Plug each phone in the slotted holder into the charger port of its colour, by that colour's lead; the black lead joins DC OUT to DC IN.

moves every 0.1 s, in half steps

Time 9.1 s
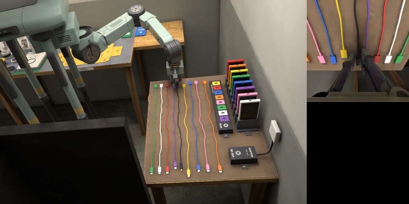C541 R500719532501599515400500505015e457646601

R499502512
R499500510
hold
hold
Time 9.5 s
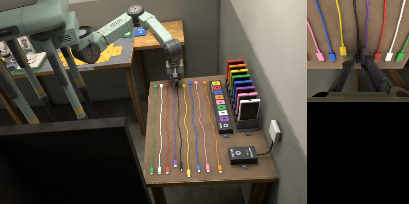C541 R500719534501599515400500505015e456646602

hold
hold
R500500500500500500485
hold
hold
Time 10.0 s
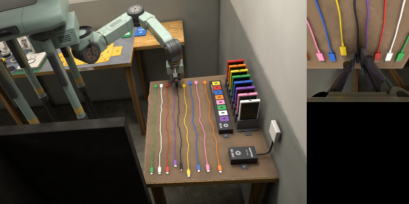C541 R500719534501599515400500505010e456646602

hold
hold
hold
hold
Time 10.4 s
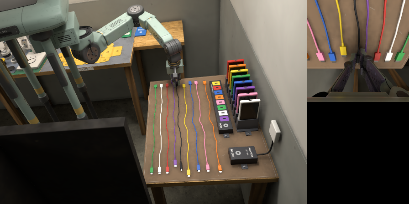C541 R500719534501599515400500505008e456646602

hold
hold
hold
hold
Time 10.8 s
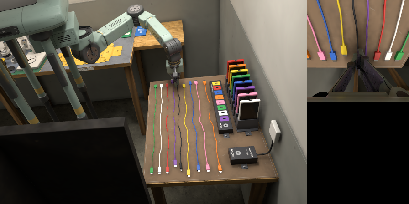C541 R501718534501599515400500505000e456646602

hold
R500500500500500500500
hold
hold
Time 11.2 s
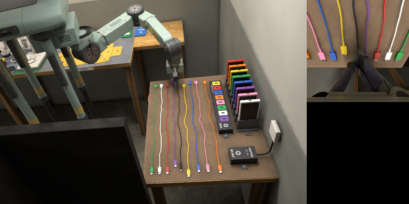C541 R501718534501599515400500505000e456646602

R500502500
hold
R500502500500500500517
hold
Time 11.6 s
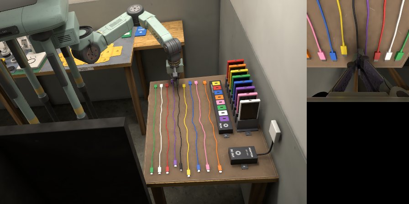C541 R501718534501599515400500505000e456646602

hold
hold
hold
hold
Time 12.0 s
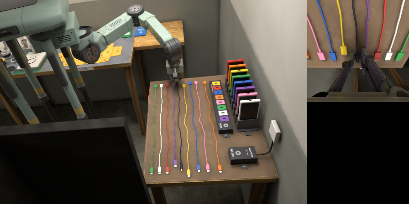C541 R501718534501599515400500505017e456646602

hold
hold
hold
R502500500
R502504496
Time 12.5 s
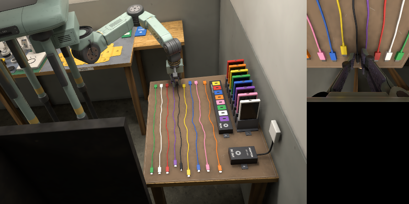C541 R501718534501599515400500505017e456646602

R502508496
R502508496
R500508498
R500508498
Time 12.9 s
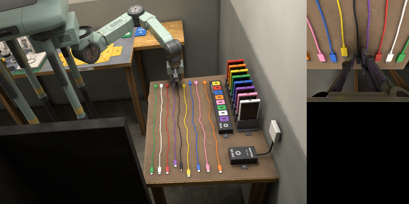C541 R501719533501599515400500505017e456646602

R500500500
hold
hold
hold
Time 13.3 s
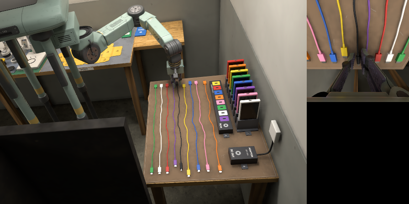C541 R501719533501599515400500505017e456646602

hold
hold
R500500500500500502483
hold
hold
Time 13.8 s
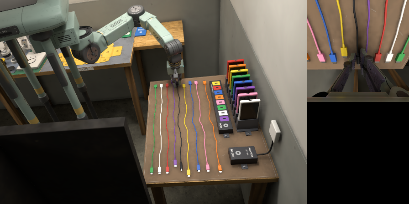C541 R501719533500599515400499505011e456646601

R500502500502502500500
hold
R500502500500500500500
hold
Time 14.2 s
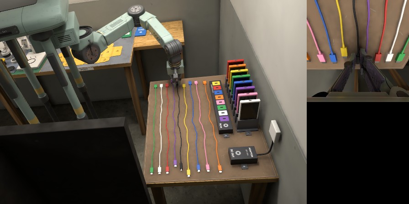C541 R501719533500599516400499506009e457646601

hold
R499480494490500501500
R503460486480500500500
R511454469470500501500
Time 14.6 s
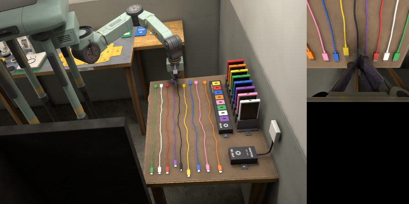C541 R501714531500600507400500505000e455646603

R516460462470500501500
R510478477482500502500
hold
R500500500
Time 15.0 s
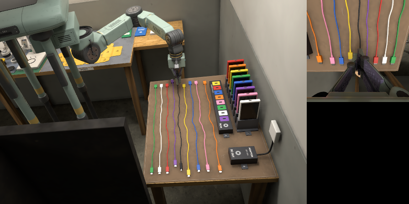C541 R503710527499600496400499506000e453648605

R498498504502500500521
R496496521506500499500
R494492537510500499500
R492490543512500499500
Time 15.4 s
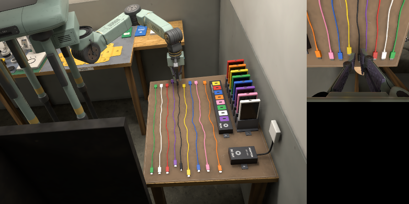C541 R502709532500600500400500506017e452646606

R494490541512500499500
R496494535510500499500
R494496523508500499500
R497498512
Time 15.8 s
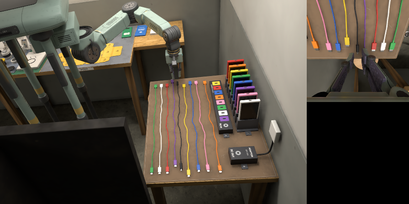C541 R501707538501600507400500506021e449643608

hold
hold
R500500500
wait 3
R501518486500498500496
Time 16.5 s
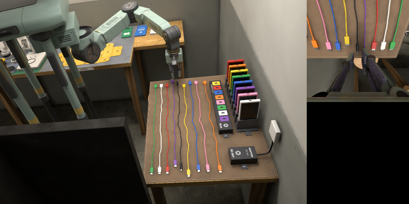C541 R501707538501600507400500506021e449642608

R501536474500496502500
R501544476500496502500
R503544486
R501534494
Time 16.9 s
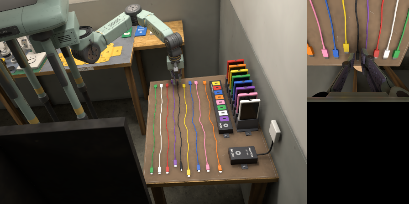C541 R501716534499600507400499503017e453646605

R500524498
R500516500
R500510502
hold
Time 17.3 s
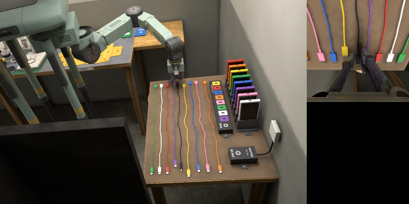C541 R501720534499600507400499503017e453648605

R500502500
R500500500500500500483
hold
R500500500
